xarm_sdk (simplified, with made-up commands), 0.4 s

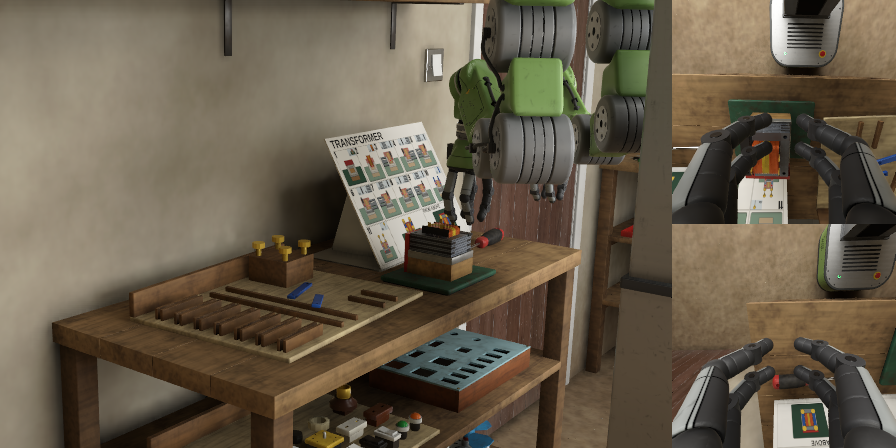R 332 -504 134, 0 0 -100, 0 100 0, 22, tips 18 -19 147, 18 19 147, -18 19 147, -18 -19 146. L 336 -128 149, 1 -1 -100, 1 100 -1, 26, tips 19 21 147, 18 -21 147, -18 -21 147, -18 21 147. Base. Camera -513 1476 536, 57 -79 -22, -81 -59 2
right.set_servo_cartesian([331.7, -504.0, 134.5, 180.0, -0.1, 179.9])
right.set_gripper_position(150)
right.move_thumb(18.3, -19.1, 146.7)
right.move_index(18.4, 19.2, 146.5)
right.move_middle(-18.4, 19.0, 146.9)
right.move_ring(-18.4, -18.8, 146.4)
left.set_servo_cartesian([335.6, -127.8, 149.2, -179.7, 0.4, 179.6])
left.set_gripper_position(178)
left.move_thumb(18.7, 21.0, 146.7)
left.move_index(18.4, -21.4, 147.1)
left.move_middle(-18.4, -21.3, 146.6)
left.move_ring(-18.4, 21.3, 146.7)
base.move(0.0, 0.0, 0.0)

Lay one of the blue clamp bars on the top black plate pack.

right.set_servo_cartesian([332.2, -504.2, 134.8, 180.1, -0.1, 179.9])
right.set_gripper_position(152)
right.move_thumb(18.3, -19.9, 146.3)
right.move_index(18.4, 19.5, 146.6)
right.move_middle(-18.4, 19.1, 146.6)
right.move_ring(-18.4, -18.9, 147.0)
left.set_servo_cartesian([393.7, -48.0, 168.0, -180.2, 0.0, 172.4])
left.set_gripper_position(163)
left.move_thumb(18.7, 20.5, 146.8)
left.move_index(18.4, -20.3, 147.1)
left.move_middle(-18.4, -20.6, 146.7)
left.move_ring(-18.4, 20.2, 146.7)
base.move(0.0, -0.2, 0.0)
